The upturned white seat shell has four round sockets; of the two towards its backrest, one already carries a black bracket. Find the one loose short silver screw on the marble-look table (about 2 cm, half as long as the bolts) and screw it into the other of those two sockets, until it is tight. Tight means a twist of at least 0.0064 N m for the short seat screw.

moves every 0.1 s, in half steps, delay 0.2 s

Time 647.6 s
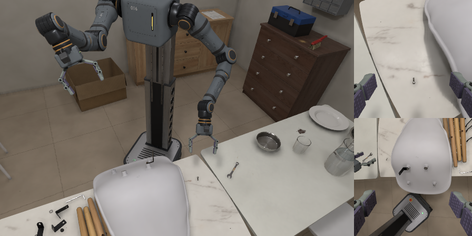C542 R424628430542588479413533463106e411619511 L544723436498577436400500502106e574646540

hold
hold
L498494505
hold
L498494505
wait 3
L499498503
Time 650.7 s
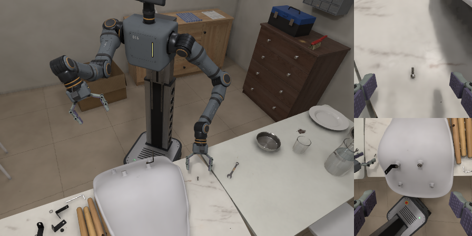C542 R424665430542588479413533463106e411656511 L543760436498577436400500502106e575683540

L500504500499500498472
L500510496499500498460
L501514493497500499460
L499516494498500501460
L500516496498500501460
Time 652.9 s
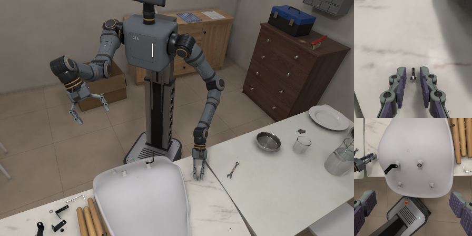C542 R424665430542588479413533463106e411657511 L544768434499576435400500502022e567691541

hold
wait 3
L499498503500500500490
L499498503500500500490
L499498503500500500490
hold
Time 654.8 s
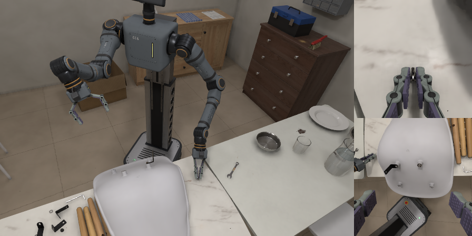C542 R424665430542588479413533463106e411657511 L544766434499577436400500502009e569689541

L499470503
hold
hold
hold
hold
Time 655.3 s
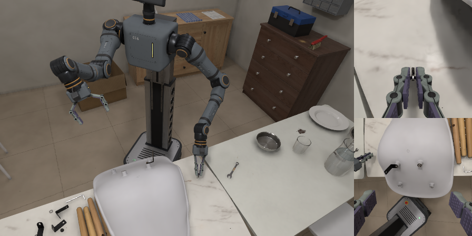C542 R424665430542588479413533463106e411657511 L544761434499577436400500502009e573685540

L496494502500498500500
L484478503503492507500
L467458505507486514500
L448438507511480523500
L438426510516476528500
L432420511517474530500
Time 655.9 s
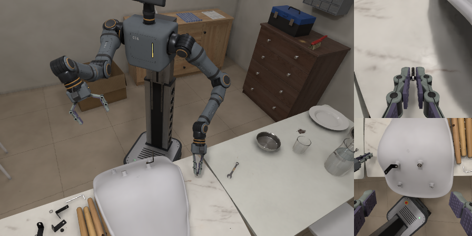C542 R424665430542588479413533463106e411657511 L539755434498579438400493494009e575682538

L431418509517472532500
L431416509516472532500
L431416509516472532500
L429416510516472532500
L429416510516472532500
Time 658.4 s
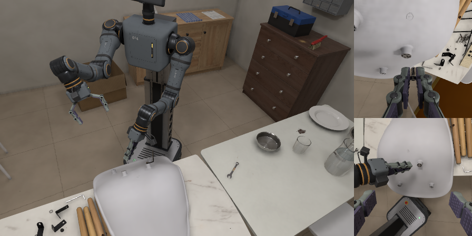C542 R424665430542588479413533463106e411657511 L453721424463584461461448424009e501703517

L487536502
L496518502
hold
hold
hold
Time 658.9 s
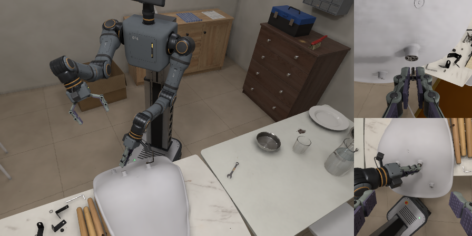C542 R424665430542588479413533463106e411657511 L448731423463584460461447424009e497703520

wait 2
L503498501
L503500501
L503500501
hold
L501498502
hold
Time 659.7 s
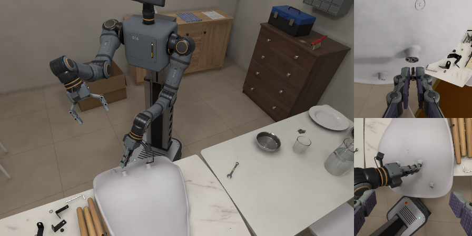C542 R424665430542588479413533463106e411657511 L449732423463584460461447425009e498703520

hold
L504500500
L505502497502502499500
L507504497
L505502496
L504502498
L502500499
hold
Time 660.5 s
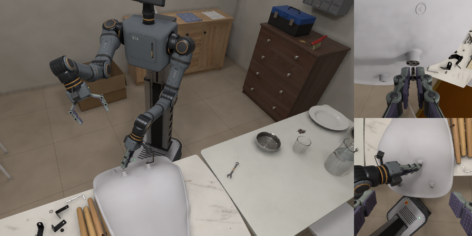C542 R424665430542588479413533463106e411657511 L450733422463584461460448424009e499703519

hold
L500502500498500501500
L502504499
L504504498
L503504496
hold
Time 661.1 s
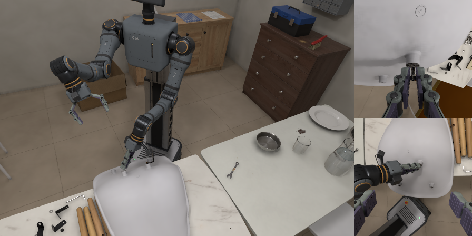C542 R424665430542588479413533463106e411657511 L450734421463584460461447425009e500703519

L501502497
hold
hold
hold
hold
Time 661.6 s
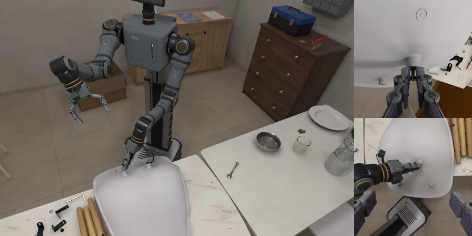C542 R424665430542588479413533463106e411657511 L450735421463584461461447425009e500703518

L502498499500504496500
L502496499502510490500
L501496497506516484500
L501496497507518481500
L498496496507522479500
L498494496508524476500
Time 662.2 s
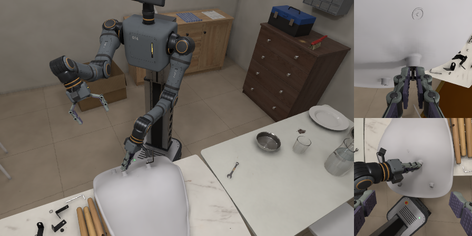C542 R424665430542588479413533463106e411657511 L450735420465586464454451426009e499702516

L498494496510526475500
L498494496509526473500
L498496496509528473500
L498496496509528473500
L498496496510528475500
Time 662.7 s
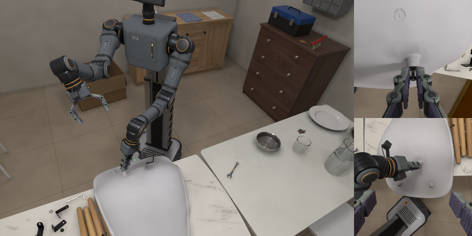C542 R424665430542588479413533463106e411657511 L449734420476594477434466433009e494696507

L498496496510526475500
L498496496509524478500
L498496496507522479500
L499496498505520482500
L499496498504516485500
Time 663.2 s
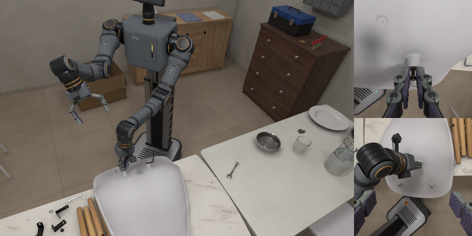C542 R424665430542588479413533463106e411657511 L448734419492599490416488447009e487685497

hold
hold
hold
hold
L502496499498500501509
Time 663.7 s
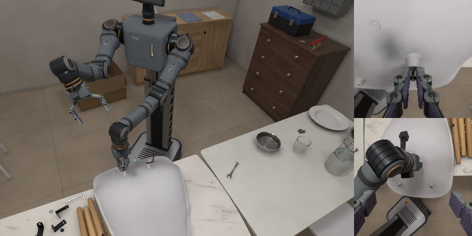C542 R424665430542588479413533463106e411657511 L448734419500600494411497455009e485682495

hold
hold
hold
R496492502498500501495 L501482502497500499512
R493482499496500502500 L501454502
R486470494493502503491 L504424485492498502500
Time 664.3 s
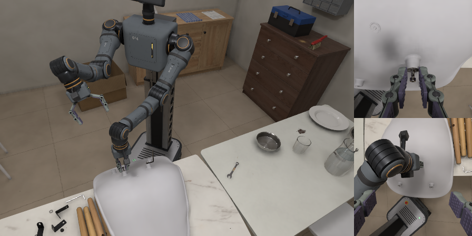C542 R424665430542588479413533463106e411657511 L448734418500600493411497455020e485682495

R480460490491502504500 L511406459486496502500
R473452486489504505496 L518396436481494502500
R471446485487504504500 L522394421479494503500
R468442484485504505495 L524392422478494504500
R468438484485504505500 L526388425478494506500
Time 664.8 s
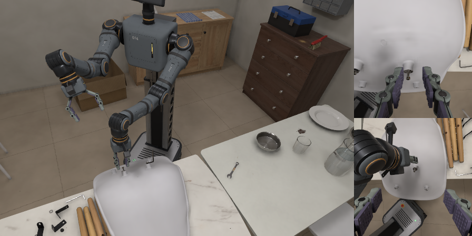C542 R420658427540588474412529463092e409653510 L450716410499599484412492453030e485679492

R469436486486504507495 L529384431477494507500
R471436490486504507500 L530382434477494507500
R471438492485502505495 L532382438478492504500
R470438492487502504500 L534380441478492504500
R470438492487504504495 L534378446478492506500
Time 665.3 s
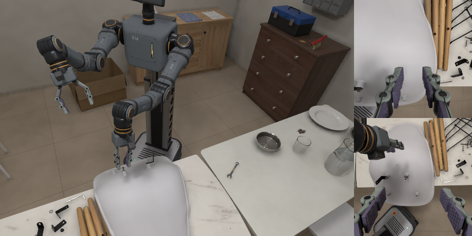C542 R412644423535586462410520462079e405644509 L457690392496594466415479451030e489665482

R471436494487504504500 L536376451477494507500
R471436496485504505495 L539374457477494507500
R472434498485504505500 L541374460478492506500
R470434499485504505495 L543374464479492508500
R473434500487504504500 L542374468479492508500
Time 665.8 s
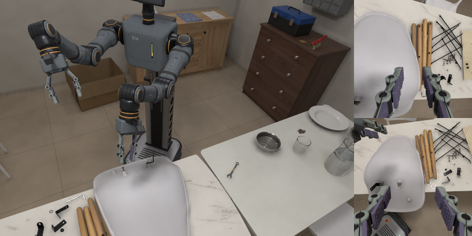C542 R406630421531583453408513463069e401636509 L465663381494587451419467451030e493653476

R480434501487502504495 L545372474479492508500
R491432500487500504500 L547372477479492508500
R507434501487498506496 L549372483479492508500
R522438500487496506500 L551372486478492509500
R538442500489492505495 L554372492478492509500
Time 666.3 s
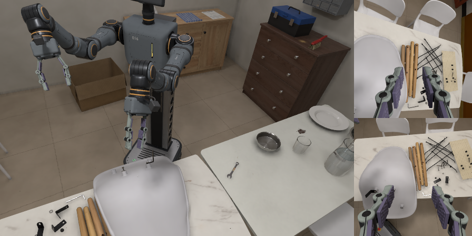C542 R402617420528579445407507463058e399629509 L474639375493579440424457452030e497642473

R547448500488490503500 L556374495478492510500
R551450500490490503495 L557374499480492510500
R552452502491490504500 L557376503480492510500
R551452504491490504496 L559376507480492510500
R552454506491490504500 L560376513478494510500
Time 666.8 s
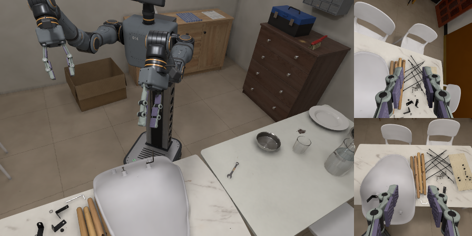C542 R411606419529575441410501457046e403621510 L486611372492569428430444455030e502630471

R553454508491490504495 L564376518478494510500
R553454508491492504500 L564380522480492510500
R554456510491492504495 L566380526480492510500
R554456510492490506500 L568382530481492511500
R554458511492490506497 L569384533479494512500
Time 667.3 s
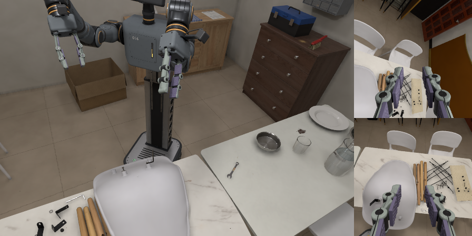C542 R422596419531573438413495451036e408613511 L500585375491556418437433461030e508618472

R553458514492490506500 L569388538479494512500
R553460514492490506500 L572390543479492512500
R553462514492490506500 L573390545479492512500
R549464514492492506500 L574394548480492514500
R545468516491492504500 L574398553480494514500
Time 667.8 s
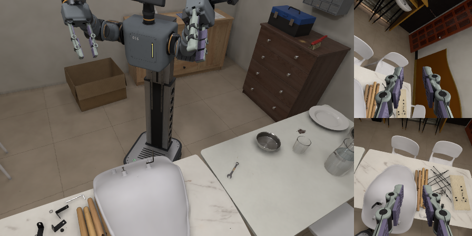C542 R435587421532571437417488445030e414606513 L515560382491543410445422468030e515606475

R534476515 L563418547483496511500
R519486511496496502500 L537450531
L513480514496498502500
hold
hold
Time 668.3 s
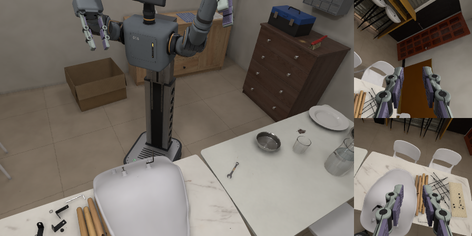C542 R443581423532569435420483442030e418602515 L529543391491531405453415476030e522597480

L495498504
R499498507
hold
R499498512 L500496509
R497498512 L496496511
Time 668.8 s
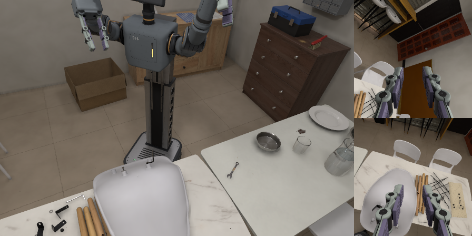C542 R443582422533569435420483442030e418602515 L529543391492531405453415476030e522597480

R496498511
hold
hold
hold
hold
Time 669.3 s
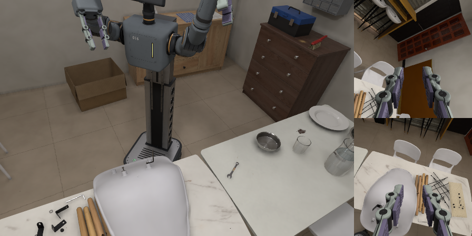C542 R442581423533569435420483442030e418603515 L528543391492531405453415476030e522597480

R507494505498500501500 L521472516495498504500
R516492506496500502500 L541450525490496507500
R519488507497498504500 L547442533488496508500
R518488509495492507500 L540452532490496507500
R509492509483468530500 L522470523
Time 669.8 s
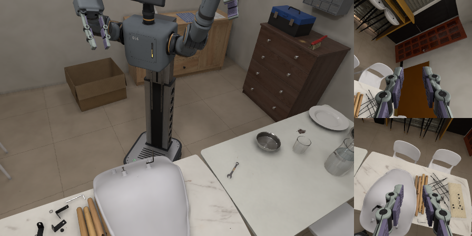C542 R445580423532568434421481442030e419602515 L533537394493528404456413478030e524594482

R501496506472440558500 L507486510
R495500503464422577500
R495500503460414584500
R497500504459412586500
R501500506458410587500
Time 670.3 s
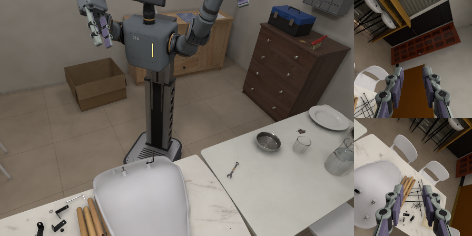C542 R446579424532568434457449426030e420600516 L536533396493525403458412480030e525592484

R502498508459410589500
R499498507459410589500
R498498505459410586500
R496500506459410586500
R496500506459412586500
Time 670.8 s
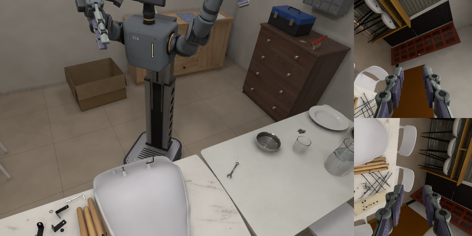C542 R446579424532568434556430455030e420601516 L537533396493525403458412480030e525592484

R498500505458412587500
R500498504458410587500
R501498506459410589500
R499498507459412589500
R496500506458412587500
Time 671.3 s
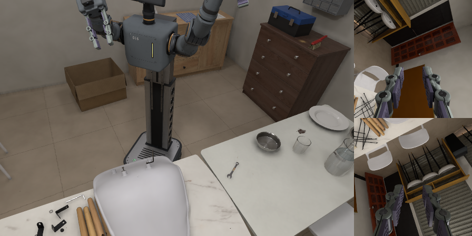C542 R446579423532568434594480526030e420601516 L536533396493525403458412480030e525592484

R496500506459412586500
R498500505460410588500
R498498505460410588500
R498498505458410587500
R498498505458412587500
